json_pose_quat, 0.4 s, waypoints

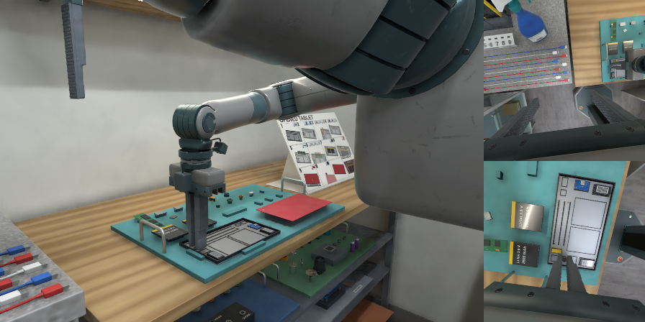R 482 52 31, 0 0 -100, -100 2 0, 12. L 439 366 350, 0 0 -100, 0 -100 0, 128. Base. Camera -35 497 345, 65 -74 -20, -75 -66 0
{"right": {"position": [0.482, 0.052, 0.031], "rotation": [0.001, -0.699, 0.715, 0.000], "gripper": 0.012}, "left": {"position": [0.439, 0.366, 0.350], "rotation": [0.000, 1.000, 0.001, -0.001], "gripper": 0.128}, "base": [0.000, 0.000, 0.000]}

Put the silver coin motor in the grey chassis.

{"right": {"position": [0.482, 0.052, 0.029], "rotation": [0.001, -0.696, 0.718, 0.000], "gripper": 0.015}, "left": {"position": [0.439, 0.367, 0.350]}}
